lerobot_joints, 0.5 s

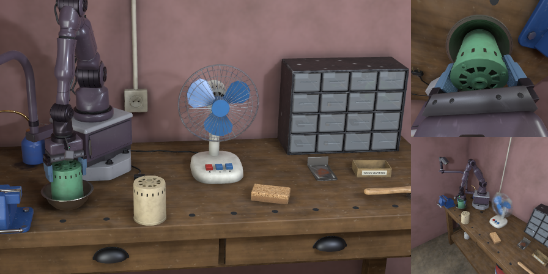R joints 56 29 -5 135 8 17 -46, 139 -241 102, 0 0 -100, -38 -93 0, 86. Camera 1542 -1402 923, -57 73 -37, 79 62 1
{"j1.pos": 55.6, "j2.pos": 28.8, "j3.pos": -4.8, "j4.pos": 135.0, "j5.pos": 8.4, "j6.pos": 16.6, "j7.pos": -45.7, "grip.pos": 92}

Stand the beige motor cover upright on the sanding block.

{"j1.pos": 55.1, "j2.pos": 26.7, "j3.pos": -5.4, "j4.pos": 135.2, "j5.pos": 8.0, "j6.pos": 18.5, "j7.pos": -45.3, "grip.pos": 100}
